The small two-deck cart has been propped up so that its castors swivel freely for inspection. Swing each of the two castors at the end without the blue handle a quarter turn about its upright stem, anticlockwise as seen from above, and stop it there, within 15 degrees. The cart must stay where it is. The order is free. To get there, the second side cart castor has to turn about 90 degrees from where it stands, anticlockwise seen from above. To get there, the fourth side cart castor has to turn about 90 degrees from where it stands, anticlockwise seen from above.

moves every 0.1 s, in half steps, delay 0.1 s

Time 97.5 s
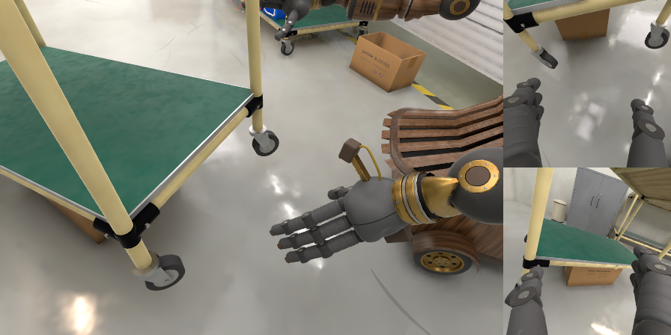C546 R514570462419514442442462572126t500425645i523574647m500574647r477574647e641553466 L533595319445576534565514575126t500576645i523426647m500426647r477426647e610493255

hold
L494496500500498500500
L484490503498496502500
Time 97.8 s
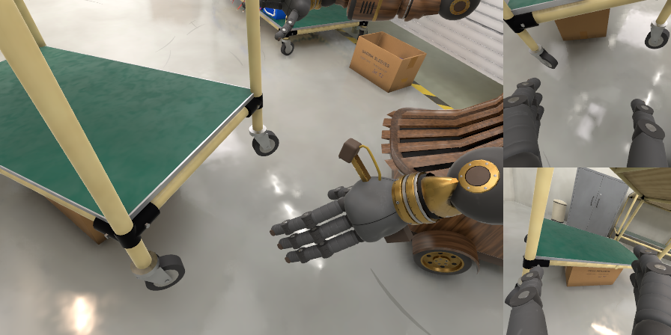C546 R514570462419514442442462572126t500425645i523574647m500574647r477574647e641553466 L533595319445576534565513575126t500576645i523426647m500426647r477426647e610493255

L468482505496492502500
R500498500 L452472508494486502500
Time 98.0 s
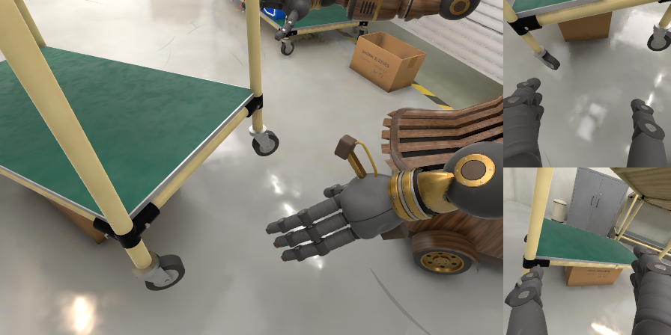C546 R514570462419514442442462572126t500425645i523574647m500574647r477574647e641553466 L531594319444576533564514575126t500576645i523426647m500426647r477426647e610493255

L438464510492482504500
L426458512490478506500
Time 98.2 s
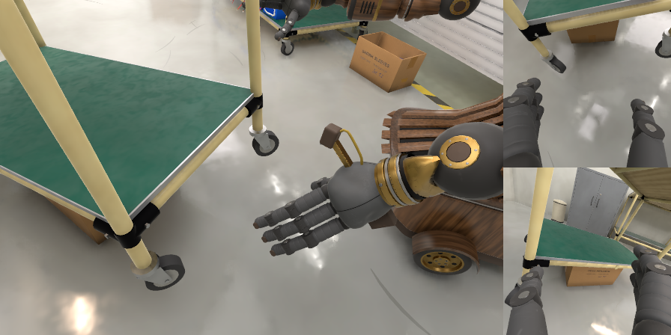C546 R514570462419514442442462572126t500425645i523574647m500574647r477574647e641553466 L524590320441576527559517579126t500576645i523426647m500426647r477426647e609495256

L420454513488476506500
L418454513488478504500
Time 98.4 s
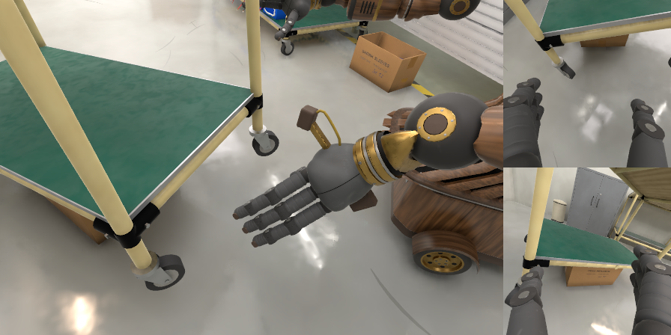C546 R514570462419514442442462572126t500425645i523574647m500574647r477574647e641553466 L515585321438576518551522583126t500576645i523426647m500426647r477426647e609502258

L424458513490480504500
L434464512492480504500
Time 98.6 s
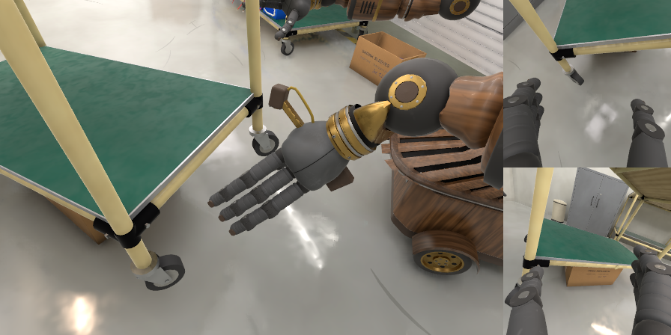C546 R514570462419514442442462572126t500425645i523574647m500574647r477574647e641553466 L506580323435576510544526586126t500576645i523426647m500426647r477426647e609512264

L450472508494484502500
L466480505494490502500
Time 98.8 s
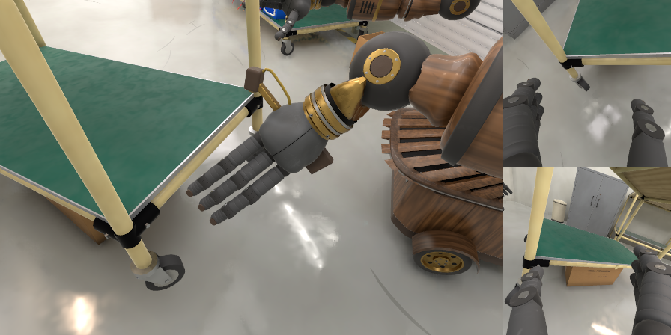C546 R514570462419514442442462572126t500425645i523574647m500574647r477574647e641553466 L499577324434575503537529588126t500576645i523426647m500426647r477426647e607521270

L482488503
hold
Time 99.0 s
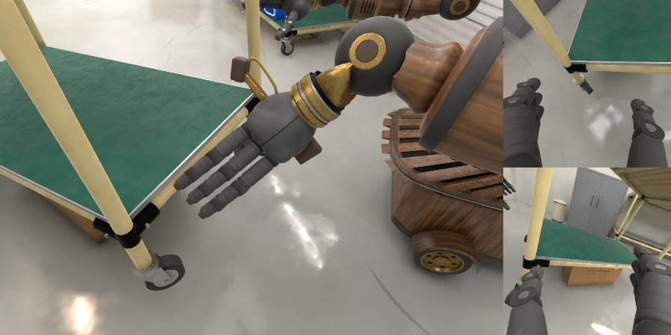C546 R514570462419514442442462572126t500425645i523574647m500574647r477574647e641553466 L496575324434575500535531589126t500576645i523426647m500426647r477426647e605526275

hold
L500500500500498500500
